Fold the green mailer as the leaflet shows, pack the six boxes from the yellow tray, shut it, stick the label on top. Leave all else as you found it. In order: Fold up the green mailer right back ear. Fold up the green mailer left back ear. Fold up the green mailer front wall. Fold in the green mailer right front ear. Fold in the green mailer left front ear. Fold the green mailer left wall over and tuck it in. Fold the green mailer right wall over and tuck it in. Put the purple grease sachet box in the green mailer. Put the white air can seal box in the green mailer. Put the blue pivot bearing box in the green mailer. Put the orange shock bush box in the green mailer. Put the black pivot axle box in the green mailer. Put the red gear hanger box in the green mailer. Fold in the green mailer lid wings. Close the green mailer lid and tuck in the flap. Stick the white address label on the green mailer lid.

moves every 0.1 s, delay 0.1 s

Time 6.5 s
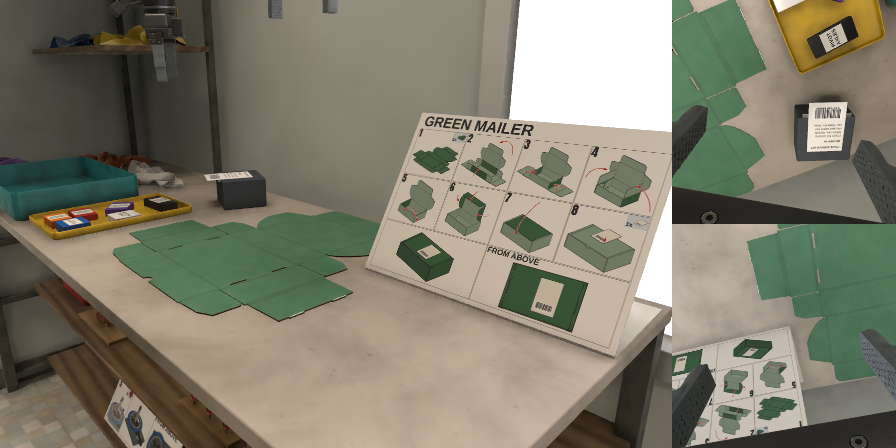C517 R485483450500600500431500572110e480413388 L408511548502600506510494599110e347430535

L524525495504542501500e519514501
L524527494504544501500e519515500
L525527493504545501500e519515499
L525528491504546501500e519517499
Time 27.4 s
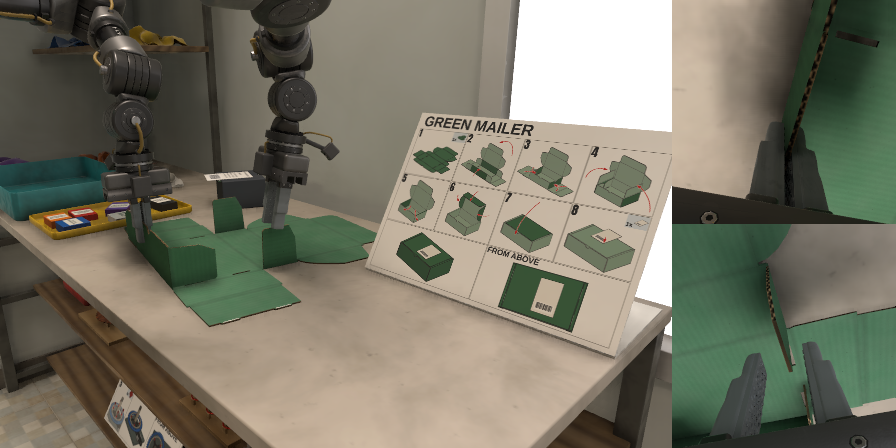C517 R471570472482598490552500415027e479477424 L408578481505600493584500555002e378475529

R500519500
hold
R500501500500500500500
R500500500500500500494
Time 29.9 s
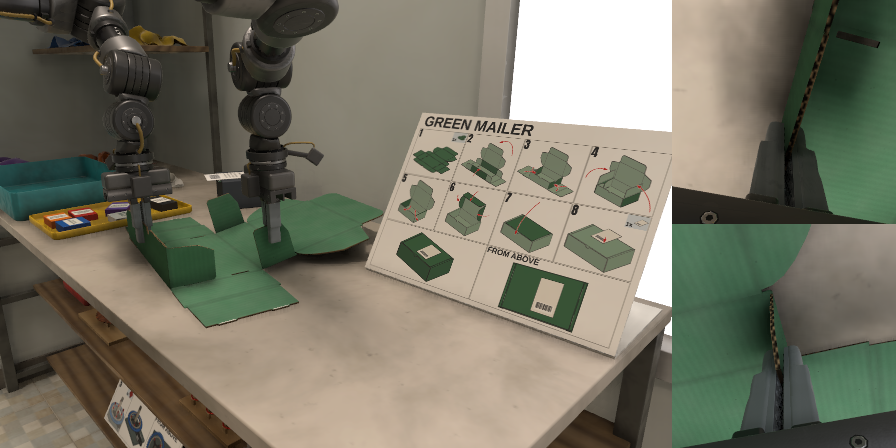C517 R468574470508600505552500415002e484476418 L408578481504600493584500554002e378475529

R491496495510500483500
R490497494510500484500
R489497493510500484500e487498515
R487499492510499484500e481500521
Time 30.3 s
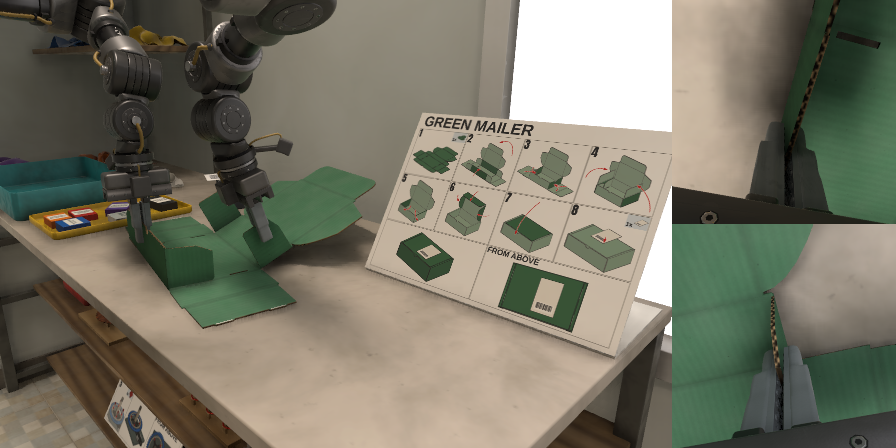C517 R465572468532593519552500414002e482476421 L407578481504600492585501553002e378475529

R483501491509499486500e472500527
R478504489507499489500e467500531
R474508487e464495530
R471514487e470502522
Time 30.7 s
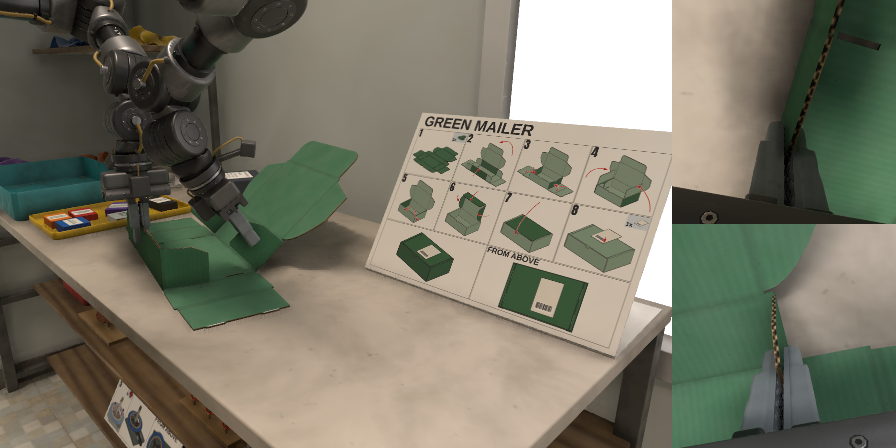C517 R459573464548583529551500414003e469475433 L407578480502600491585502553003e377475529

R474520488498498502504e480511514
R480525491498498504500
R489526496 L506500501501498498500
R498523500
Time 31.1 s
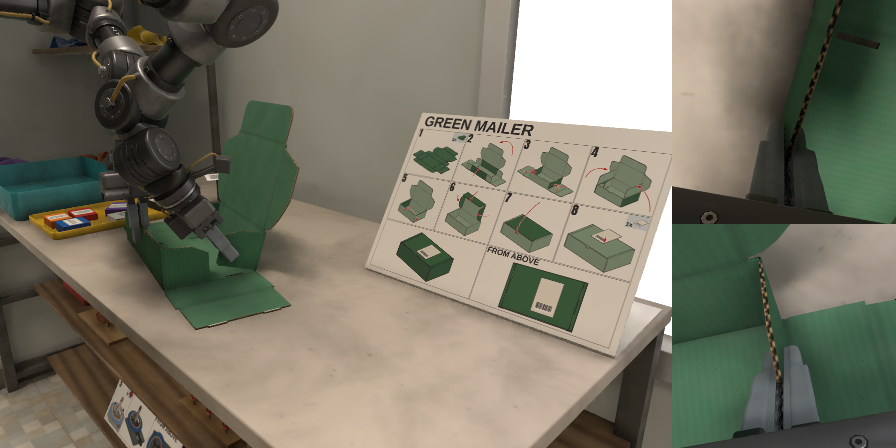C517 R452581461547583529552500415002e463480437 L407578480504600492584501554003e377475529

R501515501
R501510500
hold
hold
L501501501500499499515
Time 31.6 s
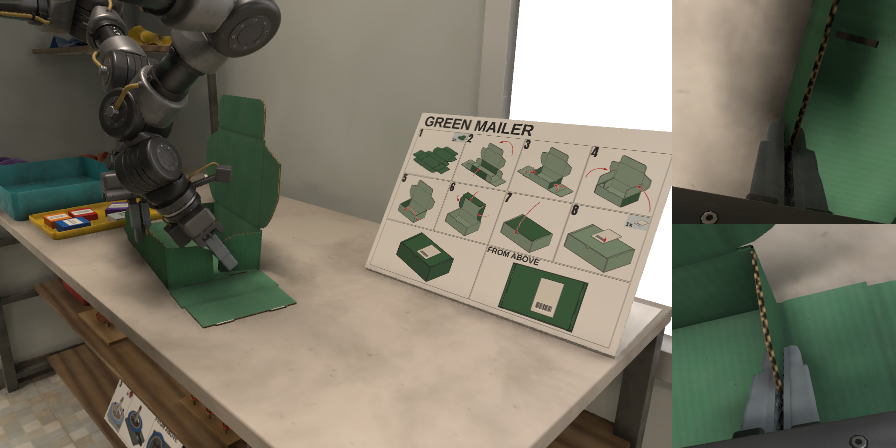C517 R452582461546584529553500415002e464482436 L407578481504600492584501554002e378475529

L501502501500500499531
L500503502
L497503505500501499533
L488501521500503499500
L479500538499505499506
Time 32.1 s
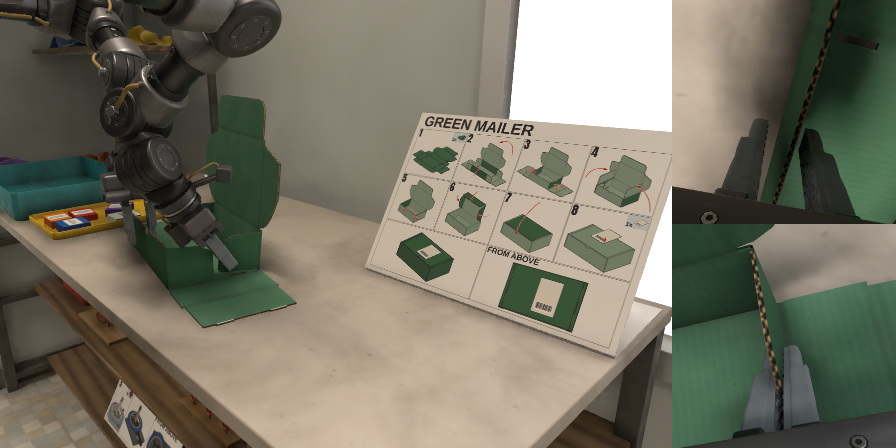C517 R452582461546584529553500415002e464481436 L406579482505600492585500553036e374476532

L473500550499507499500e449491529
L473500551499508499500
L479500548499509498500e448498521
L487500542499510498500e454504516
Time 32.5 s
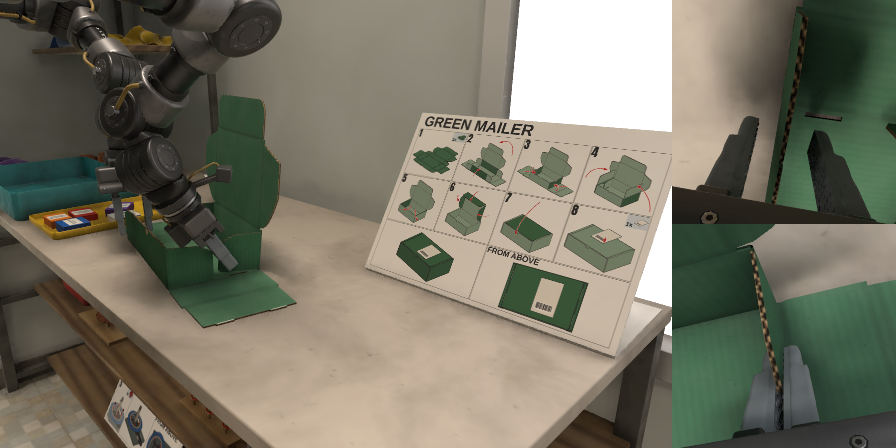C517 R452582461546584529553500415002e464481436 L395578503506599490591498542038e354473542

L502500530500514498500
L517500518500517498497
L525499508501520498500
L523499501501520497500
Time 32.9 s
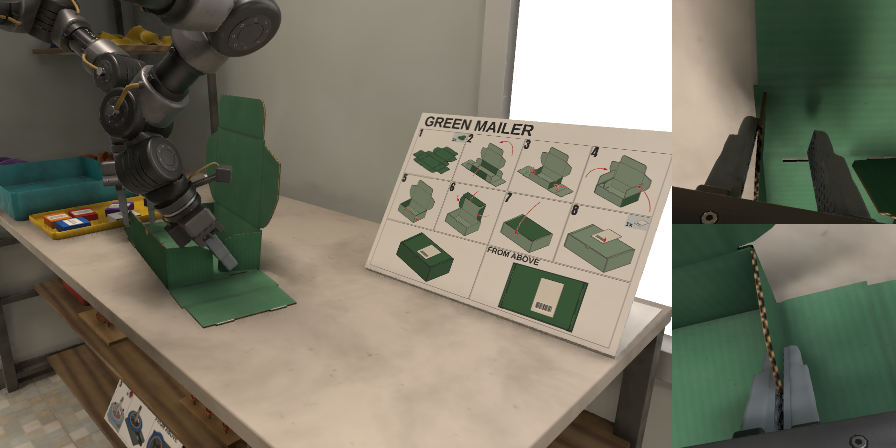C517 R452582461546584528553500415002e464481436 L398578511507599488597496525039e351474543

L521500498501520497496
L519500495500519497496
L519500493500519497500
L519500491500520497500e518496493
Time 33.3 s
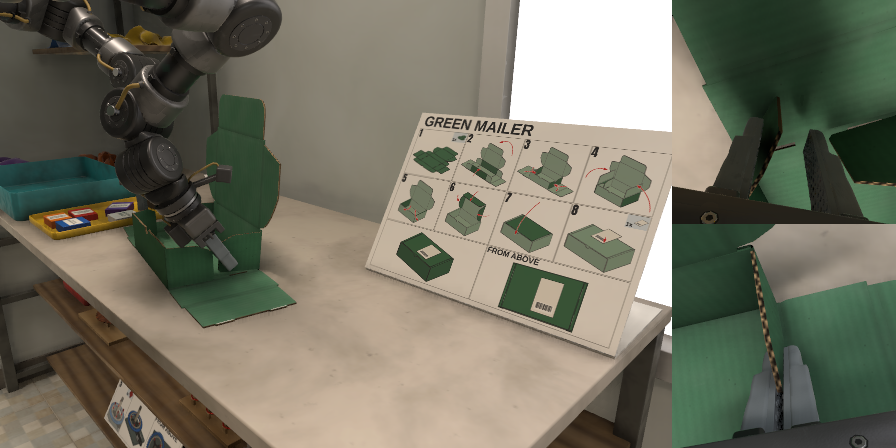C517 R452582461546584529553500415002e464481436 L405578510507599487600492497032e357473541

L518500488501520496500
L516500486501520496496
L514500484501519496500
L511500481501519497497
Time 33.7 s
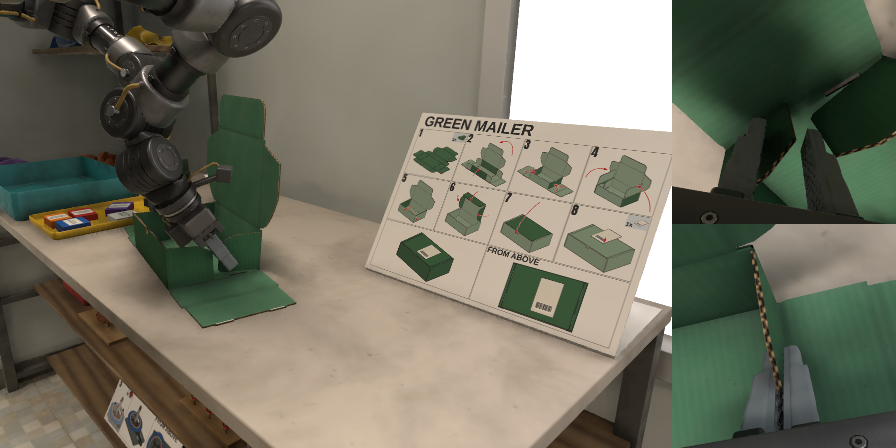C517 R452582461546584529553500415002e464481436 L412578505509599486594487469028e363472538

L508500479501519497500
L506500479500520496500
L503501479500520496500
L499501478501519496497
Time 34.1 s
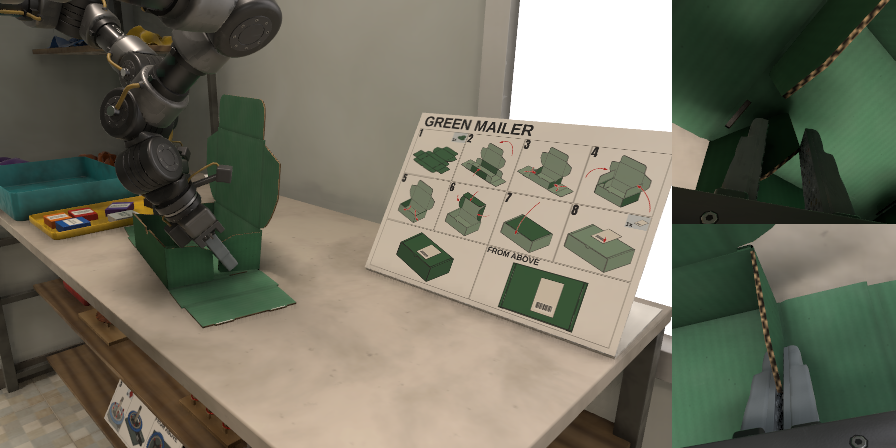C517 R452582461545584529553500415002e464481436 L414578496510598485581483444025e368472536

L496501478501519497500e509498495
L493501478500519497496e506497496
L491501480500518497500e499504501
L489501484500516497500e494511503
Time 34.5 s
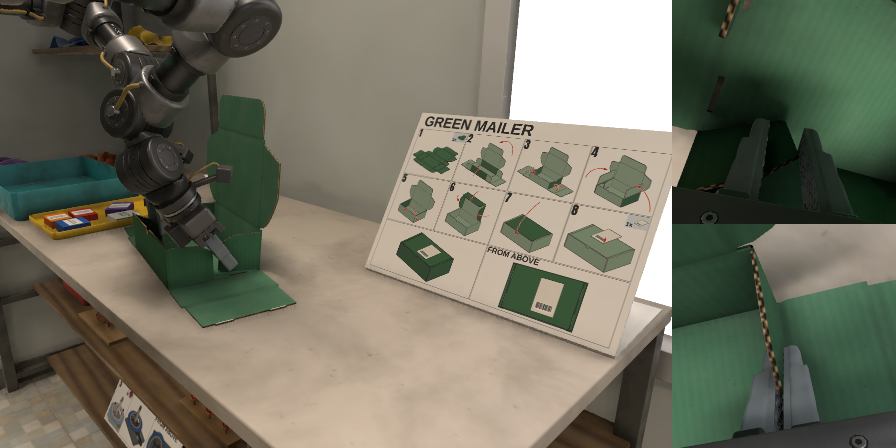C517 R452582461545584529553500415002e464481436 L412577488511598484563481424021e371472534

L492502491500510498500e493510504
L497501497
hold
hold
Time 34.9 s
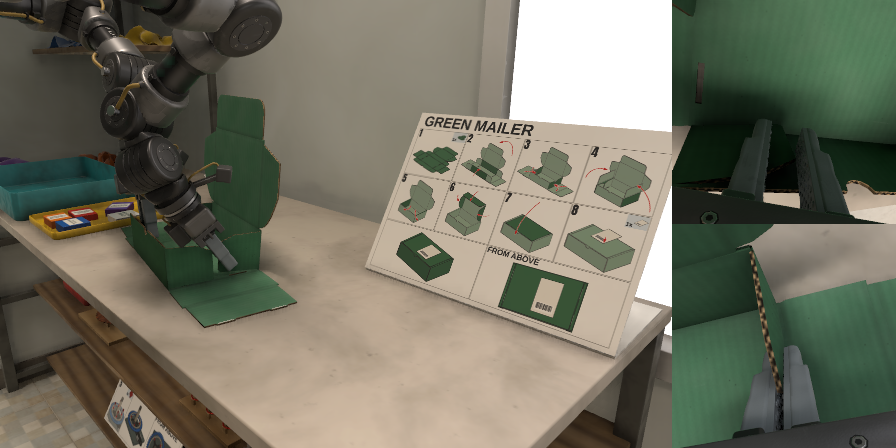C517 R452582461545584529553500415002e464481436 L410577484512598483552479417020e369474535

hold
R502508500501501501490 L504481505502498497500
R502508500502501502500 L508460512505497493494
R503508499504501503500 L509451525507497490500
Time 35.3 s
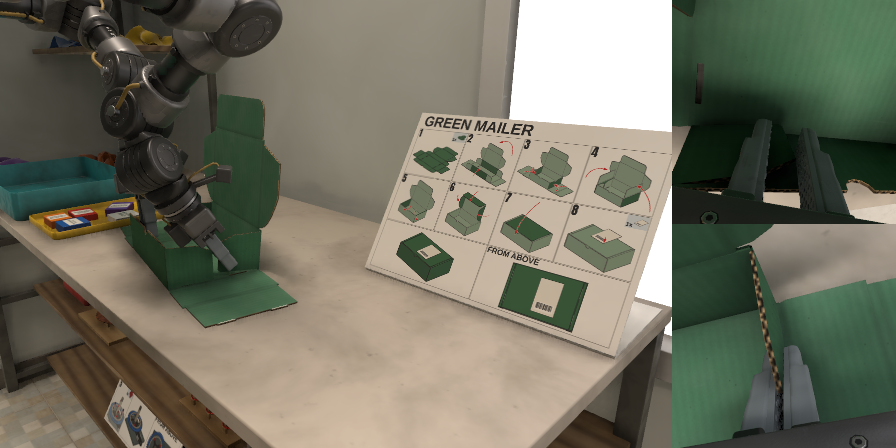C517 R452582461545584530553502415002e465481436 L410573485514598485553479418020e367469536

R503508499505501504500 L506458535507497488489
R502508499506501505500 L503466545507496487500
R502508500506501505500e517511485 L498474550506496488500e449484517
R502508500505501504500e516512485 L492484553504497490500e441493516
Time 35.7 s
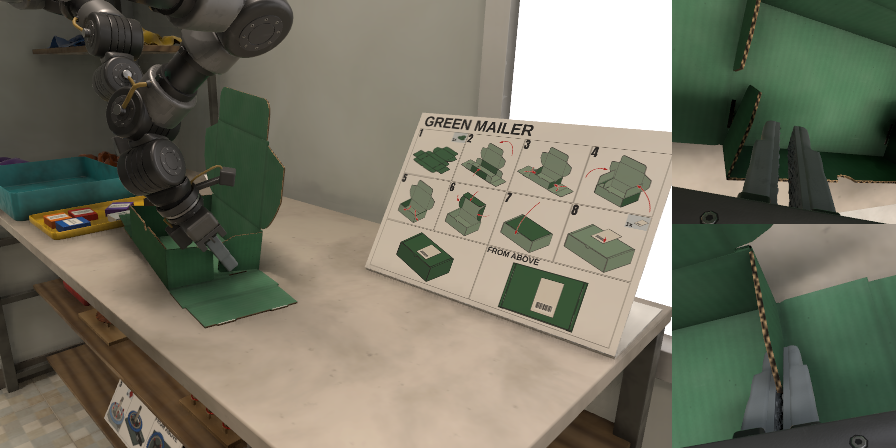C517 R452582460540584536553511416002e471482431 L412556500531595495553479418008e351459542

R502508500504501503500 L487493552501498491500e438503514
R502508500504501503500 L484498553500498492500
R502508500504501503500e514513485 L482500553500498492491
R502508500504501503500e515516482 L482501553500498493500
